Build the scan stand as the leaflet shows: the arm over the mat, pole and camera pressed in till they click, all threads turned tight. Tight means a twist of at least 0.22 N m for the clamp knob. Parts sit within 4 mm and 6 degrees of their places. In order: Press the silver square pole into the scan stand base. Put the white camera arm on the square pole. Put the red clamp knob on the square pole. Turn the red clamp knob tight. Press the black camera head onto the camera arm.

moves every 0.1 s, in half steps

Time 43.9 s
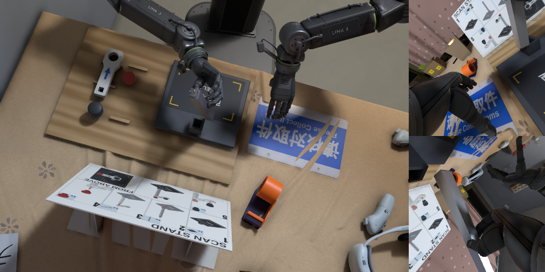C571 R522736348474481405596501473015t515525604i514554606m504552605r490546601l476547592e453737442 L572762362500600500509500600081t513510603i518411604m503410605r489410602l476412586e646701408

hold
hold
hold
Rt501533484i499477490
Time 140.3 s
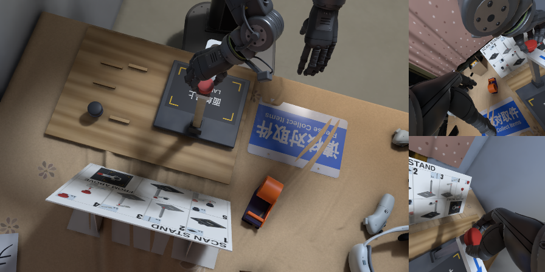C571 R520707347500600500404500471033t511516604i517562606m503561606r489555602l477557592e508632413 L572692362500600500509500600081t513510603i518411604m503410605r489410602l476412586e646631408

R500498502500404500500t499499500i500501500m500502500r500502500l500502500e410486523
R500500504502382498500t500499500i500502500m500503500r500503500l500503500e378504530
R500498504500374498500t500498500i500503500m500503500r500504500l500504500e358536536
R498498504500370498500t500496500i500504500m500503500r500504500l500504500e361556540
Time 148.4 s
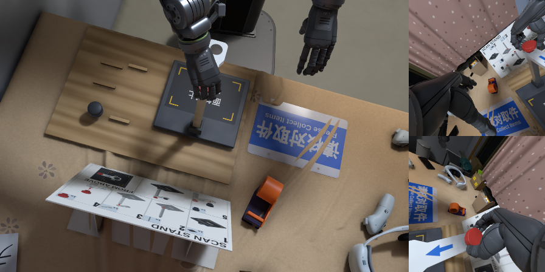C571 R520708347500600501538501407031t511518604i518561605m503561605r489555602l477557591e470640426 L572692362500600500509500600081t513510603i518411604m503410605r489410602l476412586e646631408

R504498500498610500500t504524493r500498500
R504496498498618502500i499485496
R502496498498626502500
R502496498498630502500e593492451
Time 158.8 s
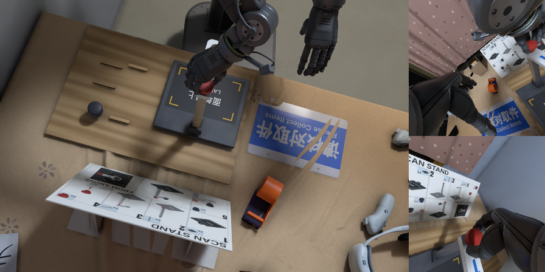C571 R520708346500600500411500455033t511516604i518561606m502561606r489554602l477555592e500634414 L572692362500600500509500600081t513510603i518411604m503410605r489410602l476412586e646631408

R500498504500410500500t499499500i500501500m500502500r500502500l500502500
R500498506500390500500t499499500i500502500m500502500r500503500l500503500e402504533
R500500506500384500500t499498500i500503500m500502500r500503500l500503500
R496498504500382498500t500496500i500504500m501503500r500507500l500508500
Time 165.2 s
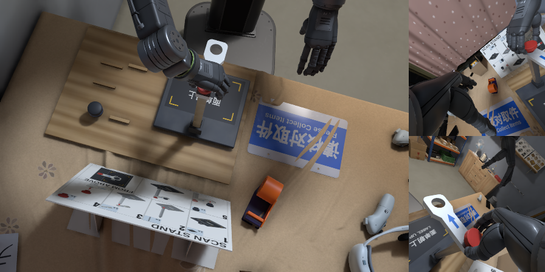C571 R520708347500600500600500501040t513513604i518566605m504565605r489566602l477567592e482659416 L572692362500600500509500600081t513510603i518411604m503410605r489410602l476412586e646631408

hold
Rt500502500i500499500m500499500r500498500l500498500
R502500504500504500500t500505500i500495500m500495500r500495500l500495500
R502500506500512500500r500495500l500495500
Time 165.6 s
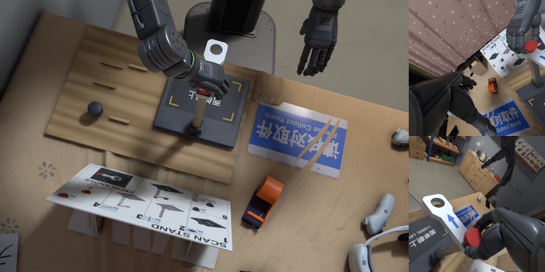C571 R520708347500600500600500499035t513515605i518563605m504562605r489563602l477564592e482659416 L572692362500600500509500600081t513510603i518411604m503410605r489410602l476412586e646631408

R500498506500540500500t500499500i500496500m500495500r500495500l500495500e460486519
R502498506500572502500t500499500m499500500r500495500l500495500
R502498504500600502500t501509499i500497500m500499500
R502498504498618500500t502518497i500493499m500496499
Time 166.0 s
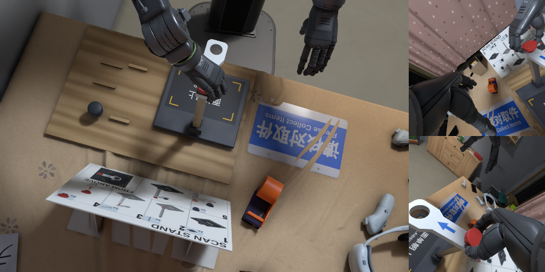C571 R520708347498600501589502455033t512516604i518561605m503561605r489557602l477559592e472655422 L572692362500600500509500600081t513510603i518411604m503410605r489410602l476412586e646631408

R504498502498620498500t503525493i499488497m500493498e468424534
R506496502496614496500t503523494
R506498502498610498500t503523493i499486496m500491497r500498500l500498500e518426502
R506496500498612500500e524466490
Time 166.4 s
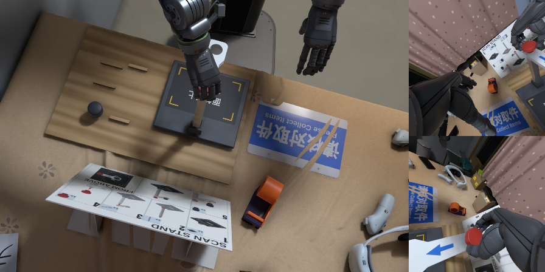C571 R520708347499600501545501411031t511518604i518561605m503561605r489557602l477558592e469641426 L572692362500600500509500600081t513510603i518411604m503410605r489410602l476412586e646631408

R504496498498618500500
R504496496496624502500
R502496498496628502500e577488455
R502496498496630502500e595486451
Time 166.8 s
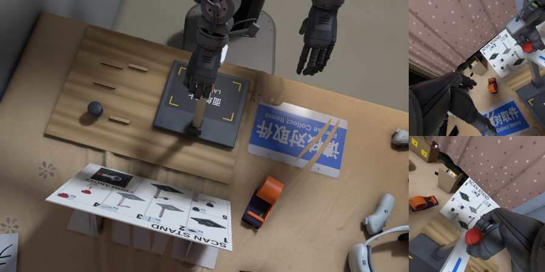C571 R520708347501600502472502404031t511518604i518561605m503561605r489555602l477557592e477639421 L572692362500600500509500600081t513510603i518411604m503410605r489410602l476412586e646631408

R502496498498630504500e617480452
R500496498498630504500e629484456
R500496500500620504500e630490464
R500494500500590504500t506524493e610494475
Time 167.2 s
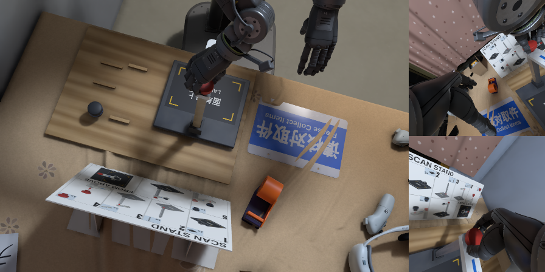C571 R520708346501600501409501459031t510517604i518561605m503561605r489555602l477557592e497635414 L572692362500600500509500600081t513510603i518411604m503410605r489410602l476412586e646631408

R500494500498556502500e578494487
R500494502498526502500
hold
hold
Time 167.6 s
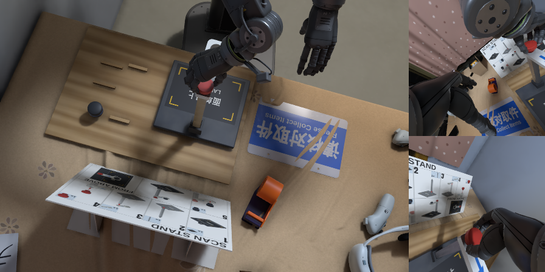C571 R520708346500600500403500475031t512517604i518561605m503561605r489555602l477557592e506634413 L572692362500600500509500600081t513510603i518411604m503410605r489410602l476412586e646631408

hold
R502494502500490502500t503516497i500491499m501494499
R500496502500474502500t501504500i500498500m500499500
R500496502500438500500t500499500i500500499m500501500r500501500l500501500
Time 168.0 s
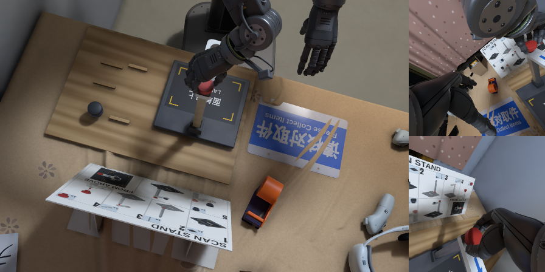C571 R520708346500600500406500466033t512517605i518562605m503562606r489555602l477557592e506633413 L572692362500600500509500600081t513510603i518411604m503410605r489410602l476412586e646631408

R498498502500404500500t499498500i500501500r500502500l500502500e416482525
R500498504500380498500i500502500m500502500r500503500l500503500e380508530
R500498504500372498500t499498499i500503500m500502499r500503500l500503500e359540538
R498496504500372498500t500497500i500502500m500503500r500503500l500503500
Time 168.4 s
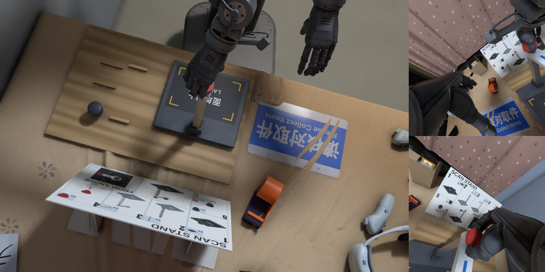C571 R521708346500600501453501412037t512514604i518565605m503564605r489559602l477560592e487633418 L572692362500600500509500600081t513510603i518411604m503410605r489410602l476412586e646631408

R496496504498372498500t500498500i500499500m500502500
R498498504498376498500i500499500r500505500l500506500
R500498502498380498500t501500500i500501500r500506500l500507500
R500498500498384498500i500501500m501500500l500505500
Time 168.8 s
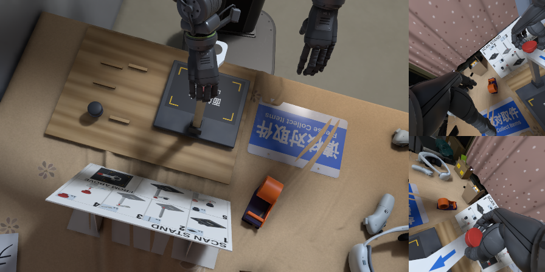C571 R520708347499600502518502402040t512513604i518564605m503565605r489563602l477566592e471639425 L572692362500600500509500600081t513510603i518411604m503410605r489410602l476412586e646631408

R498498498498386498500e474560508
R498498500498386498500
R500498502500380496500
R502498504500374496500
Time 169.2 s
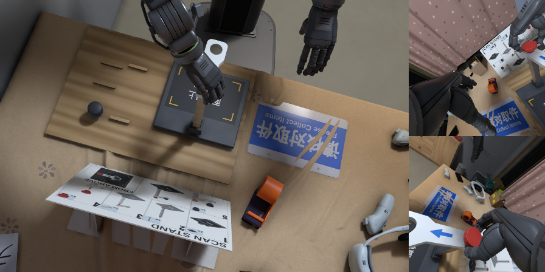C571 R520708347498600501584502446040t513513604i518565605m504565605r489566602l477567592e469651425 L572692362500600500509500600081t513510603i518411604m503410605r489410602l476412586e646631408

R502498504500370496500t500501500e587558441
R504498506500394496500
R506498508500436496500
hold
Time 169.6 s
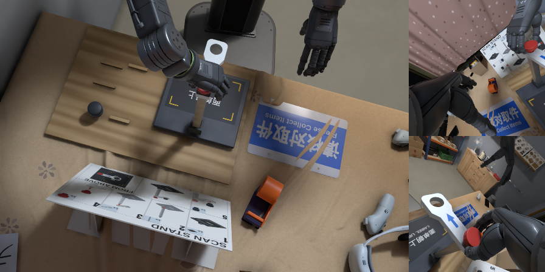C571 R520708346500600499600500498039t513513604i518565605m504565605r489566602l477567592e481658417 L572692361500600500509500600081t513510603i518411604m503410605r489410602l476412586e646631408

hold
R500498506502500500500
hold
R502500502
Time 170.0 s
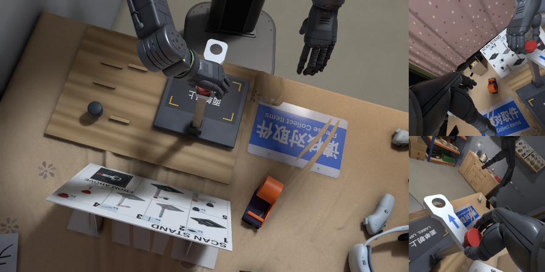C571 R520708347500600500600500501039t513513604i518565605m504565605r489566602l477567592e482659416 L572692362500600500509500600081t513510603i518411604m503410605r489410602l476412586e646631408

hold
hold
R500498504500506500500t500505500i500495500m500495500r500495500l500496500
R500498506500516500500
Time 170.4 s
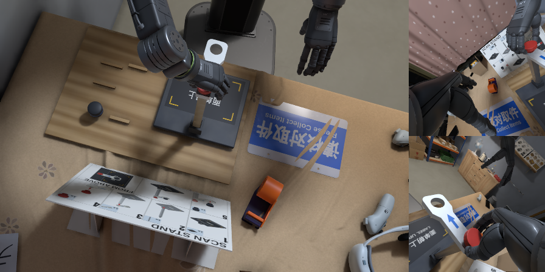C571 R520708347500600500600500499035t513515604i518563605m504563605r489563602l477565592e482659416 L572692362500600500509500600081t513510603i518411604m503410605r489410602l476412586e646631408

R500498506500546502500t500499500i500495500m500495500r500495500l500496500
R502498504498578502500t500499500i500501500m500495500r500495500l500495500e433476539 Le498504498
R502498504498604502500t501505500i500499500m500499500r500495500l500494500
R502498504498618500500t502516498i500494499m500498499r500497500l500496500e447436541
